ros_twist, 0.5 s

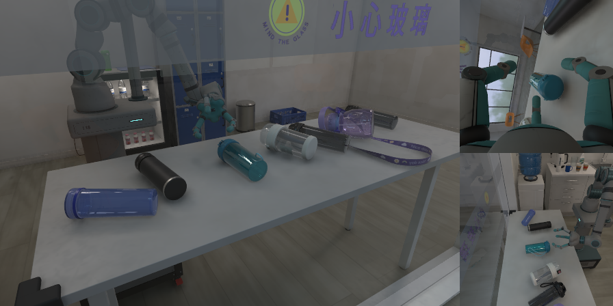R 423 350 127, 89 -41 -21, -10 27 -96, 104, tips 0 -55 179, 56 33 179, -56 33 179. Camera 1314 -37 434, -82 42 -40, 46 89 -2

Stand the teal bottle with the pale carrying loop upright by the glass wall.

twist: {linear: {x: -0.005, y: 0.046, z: -0.085}, angular: {x: -0.31, y: 0.11, z: 0.94}}
gripper: {position: 0.103}
thumb: {thumb_x: 0.000, thumb_y: 0.000, thumb_z: 0.000}
index: {index_x: 0.000, index_y: 0.000, index_z: 0.000}
middle: {middle_x: 0.000, middle_y: 0.000, middle_z: 0.000}
